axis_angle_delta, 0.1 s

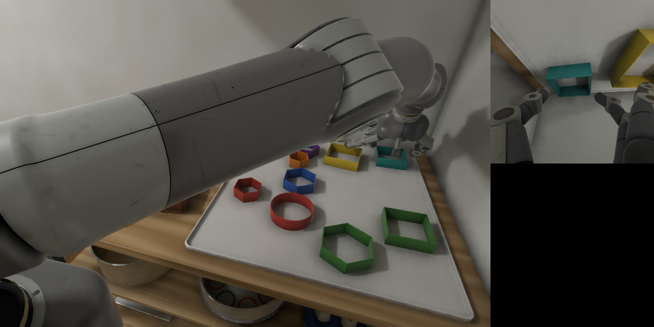R 805 -519 62, 57 -14 -81, 27 96 2, 86, tips 0 -57 176, 30 118 162, 0 53 178, -30 120 162. Base. Camera 15 -272 458, 82 21 -53, 24 -97 -2

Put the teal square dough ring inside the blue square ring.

position: 0.0 0.0 -1.3; gripper: 8.9; thumb: 0.0 -0.1 0.0; index: 0.0 0.3 -0.3; middle: 0.0 0.2 0.0; ring: 0.0 0.7 -0.6
base: 0.0 0.0 0.0
